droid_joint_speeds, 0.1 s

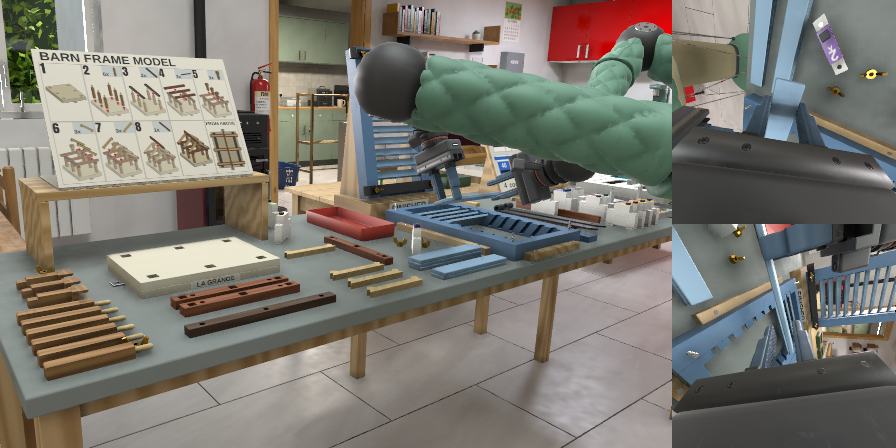R joints 116 11 -115 129 -140 93 35, 648 118 147, 90 1 -43, 43 0 90, 24. L joints 108 44 -107 102 122 -97 -34, 702 209 129, -43 0 -90, 90 1 -43, 35. Torso joints 537. Base. Camera -177 1186 364, 78 -58 -23, -59 -81 3

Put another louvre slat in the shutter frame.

[-0.03, -0.04, -0.02, -0.04, -0.02, 0.00, 0.01, 0.78, -0.03, -0.16, 0.01, 0.00, 0.03, 0.10, 0.12, 1.00, 0.021, 0.000, 0.000, 0.00]
